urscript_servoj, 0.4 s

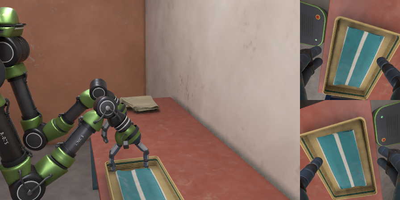R joints -16 6 127 -16 -95 -161, 497 -131 1007, 3 1 -100, -99 17 -3, 100, tips 0 -59 145, 12 58 146, -12 57 146. L joints -15 6 128 -16 -95 -161, 496 140 1007, 3 -1 -100, 98 18 3, 99, tips 0 58 146, 12 -58 147, -12 -58 146. Torso joints 645. Base. Camera 332 -1122 1539, 23 93 -28, 97 -24 0
servoj([-0.2865, 0.1112, 2.2243, -0.2849, -1.6509, -2.8077]) # right
rq_move(53) # right
set_thumb([0.000, -0.059, 0.145]) # right
set_index([0.012, 0.058, 0.146]) # right
set_middle([-0.012, 0.057, 0.146]) # right
servoj([-0.2639, 0.1014, 2.2366, -0.2781, -1.6494, -2.8115]) # left
rq_move(54) # left
set_thumb([0.000, 0.058, 0.146]) # left
set_index([0.012, -0.058, 0.147]) # left
set_middle([-0.012, -0.058, 0.146]) # left
set_torso([0.645])
set_base([0.000, 0.000, 0.0000])

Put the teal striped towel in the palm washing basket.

servoj([-0.2870, 0.1097, 2.2212, -0.2852, -1.6477, -2.8061]) # right
rq_move(52) # right
set_middle([-0.012, 0.057, 0.147]) # right
servoj([-0.2649, 0.1000, 2.2343, -0.2785, -1.6468, -2.8099]) # left
rq_move(53) # left
set_middle([-0.012, -0.058, 0.147]) # left
set_torso([0.690])
